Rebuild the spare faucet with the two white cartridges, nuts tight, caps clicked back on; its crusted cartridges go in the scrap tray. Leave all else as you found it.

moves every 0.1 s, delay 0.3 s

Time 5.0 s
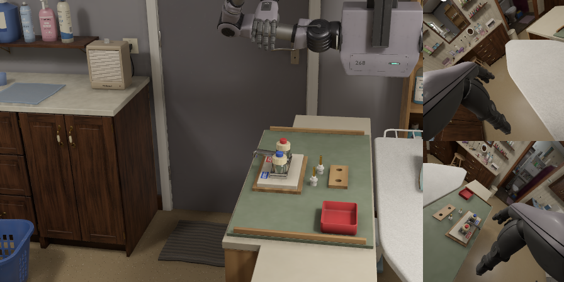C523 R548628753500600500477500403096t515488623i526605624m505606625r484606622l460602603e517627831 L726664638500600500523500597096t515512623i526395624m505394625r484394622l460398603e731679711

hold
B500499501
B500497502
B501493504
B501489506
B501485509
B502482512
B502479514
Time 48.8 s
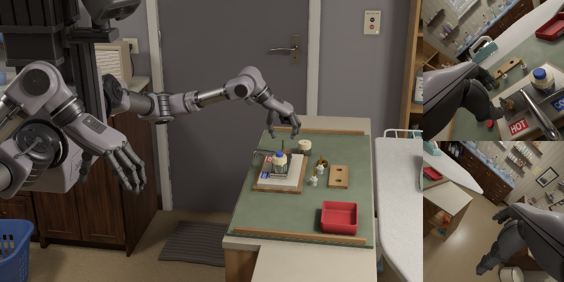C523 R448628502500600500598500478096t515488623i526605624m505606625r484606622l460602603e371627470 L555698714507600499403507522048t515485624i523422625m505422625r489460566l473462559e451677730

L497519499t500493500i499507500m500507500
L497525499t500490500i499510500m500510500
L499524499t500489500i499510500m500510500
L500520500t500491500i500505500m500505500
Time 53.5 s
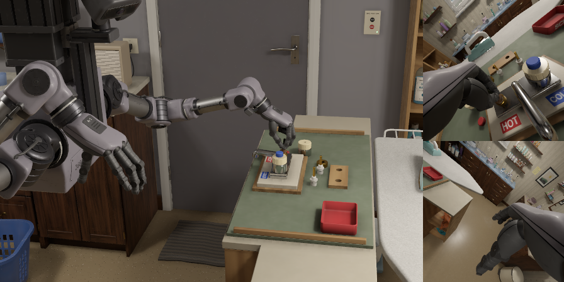C523 R448628502500600500598500478096t515488623i526605624m505606625r484606622l460602603e371627470 L554708714506600498403506522000t516454621i521445625m505441627r488457556l472460551e449681730

L500492500t504473484i498519491m500525485
L501492501
L501492501t505472483m500524486
L501493502i498521490m500523487
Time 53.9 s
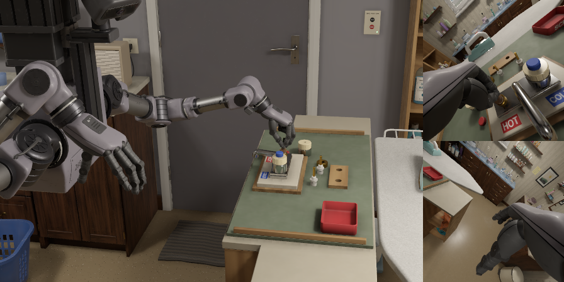C523 R448628502500600500598500478096t515488623i526605624m505606625r484606622l460602603e371627470 L554707714506600498403506523000t515452620i521447625m505441627r488457556l472460551e449680730

L499495503
hold
Lt505474484
Li498523489
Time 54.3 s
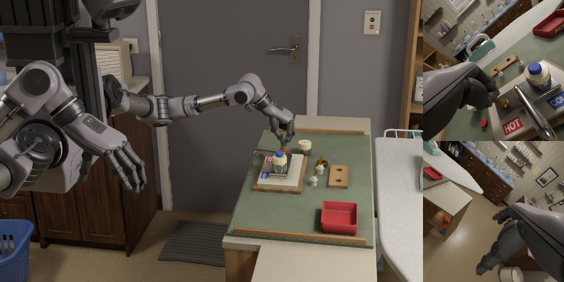C523 R448628502500600500598500478096t515488623i526605624m505606625r484606622l460602603e371627470 L554704714506600498403506523000t515450620i521446626m505448624r488457556l472460551e450679730

hold
L500500501500500500500
hold
L499500501t506473483
hold
L500500500
hold
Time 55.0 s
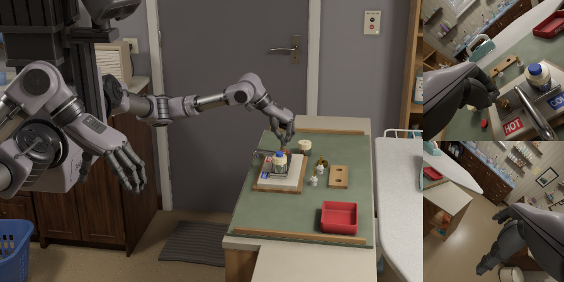C523 R448628502500600500598500478096t515488623i526605624m505606625r484606622l460602603e371627470 L554704714506600497403507523000t515450620i521446626m505449624r488457556l472460551e450679730

hold
Lt505474482i498522489
L500500500i498521490m500516490
Lt505475482
Li498520490
Lt504476482m500515491
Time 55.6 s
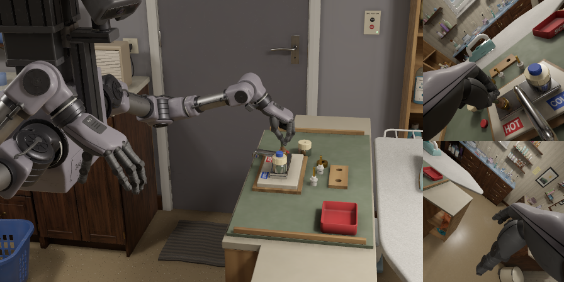C523 R448628502500600500598500478096t515488623i526605624m505606625r484606622l460602603e371627470 L554704713506600498403506523000t514450620i521446626m505449624r488457556l472460551e450680729

Li498519491
L499500501t503480485i499515493m500511493l500500501
L498499503t500500496i500498500m500496499r500501504l500502503
L497499503501499500500t498526502i502478503m500477503r500503507l501503506
L498499503t498538504i503471504m500474504r500502507l500501505
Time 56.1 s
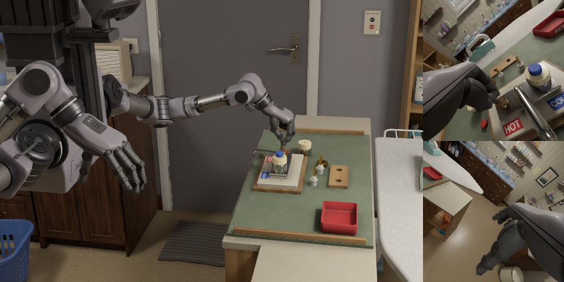C523 R448628502500600500598500478096t515488623i526605624m505606625r484606622l460602603e371627470 L555704713506600498403506523000t514451619i521447625m505450624r488457556l472460551e450680729

L499500502500500500500t498537505i502477501m500477503r500501506l500501505
Lt500519502i501491499m500489500r500500504l500500504
Lt501504501i500499498m500496499
Lt501498501l500500501
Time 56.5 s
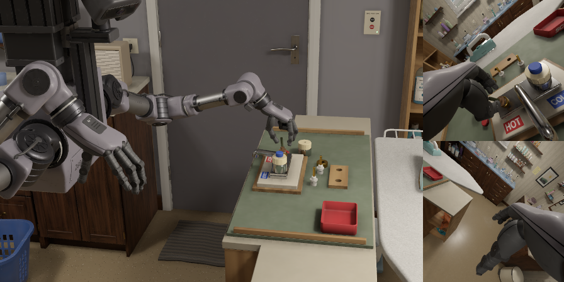C523 R448628502500600500598500478096t515488623i526605624m505606625r484606622l460602603e371627470 L554704714506600498403506522047t513484622i523420629m505424627r489460564l473462557e449679731

L501496500t501497501i500501499
L501490500m500501499
L501485500t500498500i500501499
L501484500
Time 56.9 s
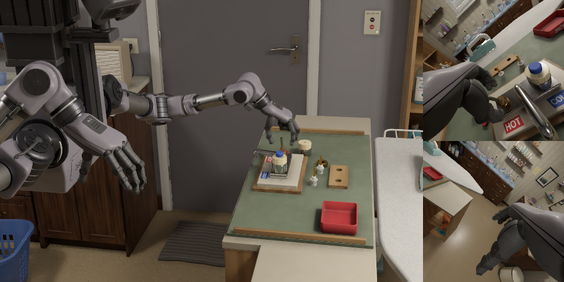C523 R448628502500600500598500478096t515488623i526605624m505606625r484606622l460602603e371627470 L554703714506600498403506522053t514488623i523420627m505420626r489460566l473462560e449678731

L501488499t500499500
hold
L500499500t501499501i500501500
hold
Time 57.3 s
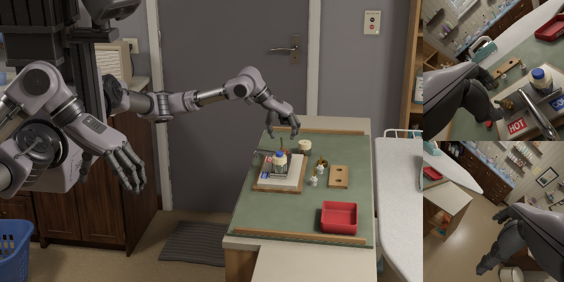C523 R448628502500600500598500478096t515488623i526605624m505606625r484606622l460602603e371627470 L554698714506600498403507522050t514486623i523421626m505421625r489460566l473462560e451676731

hold
hold
L498506505495500496500t500497500i500504499m500503500
L495512509490500493500t500494500i499507499m500506500
L494519508490500493500t500491500i499510500m500509500
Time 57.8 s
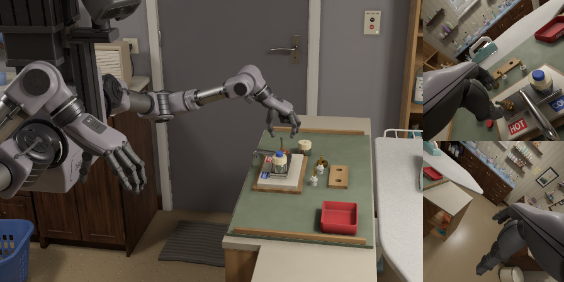C523 R448628502500600500598500478096t515488623i526605624m505606625r484606622l460602603e371627470 L554697714506600498403506523048t515485624i523422626m505421625r489460566l473462560e451676731

L498523503492500495500t500489500i499511500m500510500
L501524499495500497500t500495500i500501500m500504500
L502519498t501490498i500504499m500505499r500500499l500500499
L501510498t500500499i500502500m500501500r500499500l500500499
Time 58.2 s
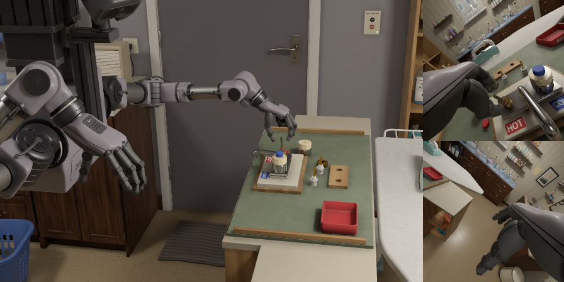C523 R448628502500600500598500478096t515488623i526605624m505606625r484606622l460602603e371627470 L553704716514598486404517521029t515476625i522432625m505431625r489460566l473462560e442666739

L500504499t500498500i500504500m500504500r500499500l500501500
Lt500494499i500502499m500503499r500500499l500501500
Lt502477493i499509497m500511496r500500497l500499498
Lt500502501i500500501m500501501r500501500l500499500
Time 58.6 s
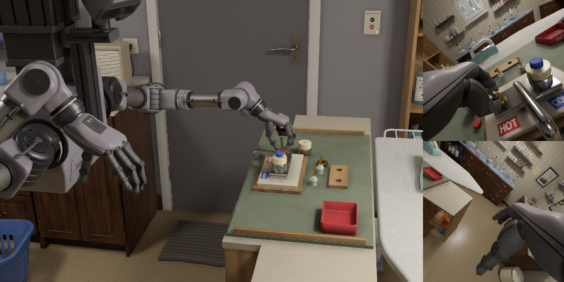C523 R448628502500600500598500478096t515488623i526605624m505606625r484606622l460602603e371627470 L554709716515597484404518521021t515471624i522436625m505434625r489459566l473463559e442671738

Lt500503501i500497501m500498501
Lt501489496i500505498m500503498r500500499l500500499
L500501501t503469486i499516494m500515493r500500497
Lt504466482i499518493m500517492l500500497
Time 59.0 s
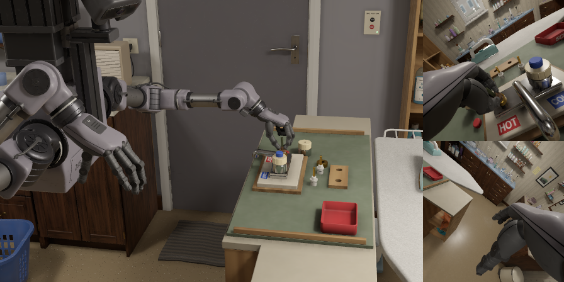C523 R448628502500600500598500478096t515488623i526605624m505606625r484606622l460602603e371627470 L554709716515597484404518521013t516466623i522437625m505439625r489460565l473462559e442671738

Lm500513494r500500497
Lt505467482i499517493m500514493r500500497l500500498
Ll500500498
Lr500499497l500500498
hold
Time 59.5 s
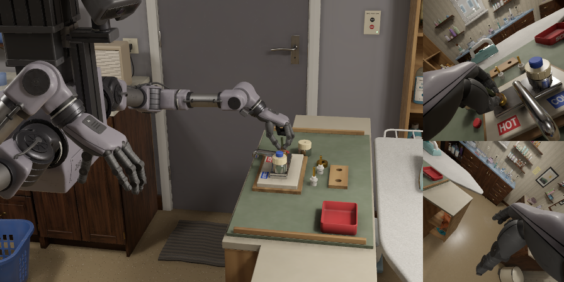C523 R448628502500600500598500478096t515488623i526605624m505606625r484606622l460602603e371627470 L554709716515597484404518521004t515461622i522441624m505443623r489460561l473462556e442670738

Lr500499498l500499498
hold
Lr500499498l500499498
hold
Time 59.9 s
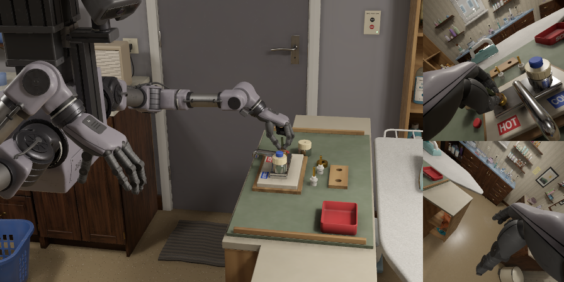C523 R448628502500600500598500478096t515488623i526605624m505606625r484606622l460602603e371627470 L554709716515597484404518521004t516461622i522441624m505443623r488459557l473461553e442670738

hold
L501499500502500501500r500499500l500499499
L501498499504499502500
L502498498505499503500
L502497497506499504500
L502496497506500504500
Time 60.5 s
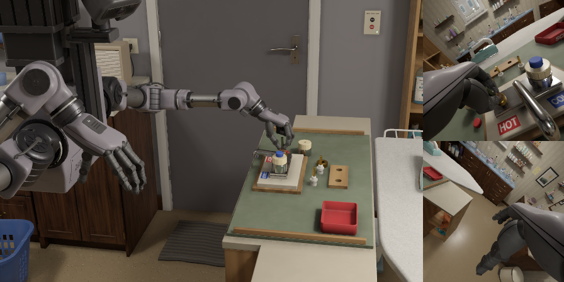C523 R448628502500600500598500478096t515488623i526605624m505606625r484606622l460602603e371627470 L554709716514598486404517521004t516460622i522440624m505443623r488458556l472460551e443672737

L502495498506500503500
L502495498505499503500
L502494498504499502500
L502493499t505470483i498519492m500515492
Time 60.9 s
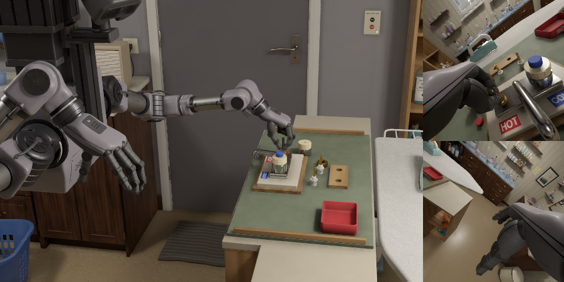C523 R448628502500600500598500478096t515488623i526605624m505606625r484606622l460602603e371627470 L554709715509599494403510522004t516460622i522440624m505442623r488457556l472460551e446679732

L501493500501500500500
L501493500
L501495500
hold
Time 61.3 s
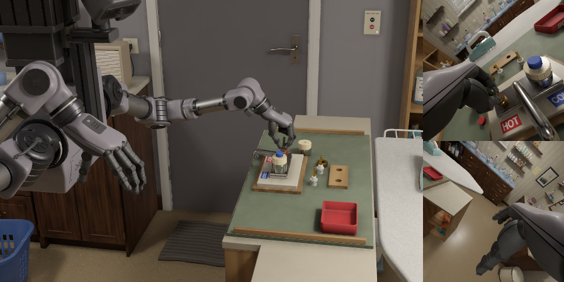C523 R448628502500600500598500478096t515488623i526605624m505606625r484606622l460602603e371627470 L554708715507600499402507521004t516460622i522440624m505442623r488457556l472460551e449681730

Lt504472485i499517493m500514492
L499501500t503479491i499513495m500510495r500499499
Lt503480491
hold
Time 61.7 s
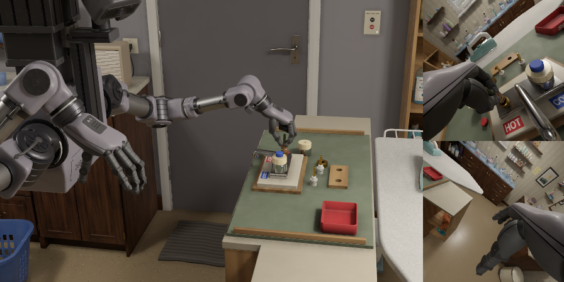C523 R448628502500600500598500478096t515488623i526605624m505606625r484606622l460602603e371627470 L555706715507600499402507521004t516460622i522440624m505442623r488457556l472460551e449680730

L500497500
L500494500
L500489501
L500485499
